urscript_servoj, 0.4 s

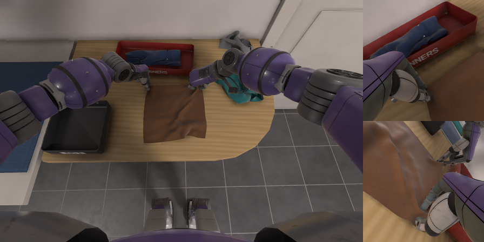R joints 64 22 -84 50 109 -36 -92, 519 -68 14, 26 -1 -97, 0 100 -1, 5, tips 16 35 122, 16 67 124, 6 43 71, -10 40 63. L joints 55 32 -70 69 44 -41 42, 518 139 22, -16 -16 -97, -99 10 14, 0, tips 14 -42 126, 16 -52 126, 6 -45 62, -10 -43 56. Torso joints 517. Base. Head 0 66. Camera 89 0 639, 41 0 -91, 0 -100 0
servoj([1.1248, 0.3794, -1.4707, 0.8734, 1.8940, -0.6302, -1.6023]) # right
rq_move(240) # right
set_thumb([0.016, 0.035, 0.122]) # right
set_index([0.016, 0.067, 0.124]) # right
set_middle([0.006, 0.043, 0.071]) # right
set_ring([-0.010, 0.040, 0.063]) # right
servoj([0.9639, 0.5508, -1.2216, 1.2015, 0.7596, -0.7103, 0.7257]) # left
rq_move(255) # left
set_thumb([0.014, -0.042, 0.126]) # left
set_index([0.016, -0.052, 0.126]) # left
set_middle([0.006, -0.045, 0.062]) # left
set_ring([-0.010, -0.043, 0.056]) # left
set_torso([0.517])
set_base([0.000, 0.000, 0.0000])
set_head([-0.0008, 1.1526])

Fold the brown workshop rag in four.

servoj([1.1217, 0.3846, -1.4609, 0.8638, 1.8982, -0.6393, -1.6200]) # right
rq_move(181) # right
set_thumb([0.015, 0.017, 0.124]) # right
set_index([0.014, 0.079, 0.126]) # right
set_middle([0.006, 0.043, 0.074]) # right
set_ring([-0.010, 0.040, 0.066]) # right
servoj([0.9649, 0.5505, -1.2213, 1.2005, 0.7610, -0.7108, 0.7245]) # left
set_thumb([0.017, -0.064, 0.118]) # left
set_index([0.020, -0.032, 0.117]) # left
set_middle([0.006, -0.045, 0.063]) # left
set_head([-0.0008, 1.1504])
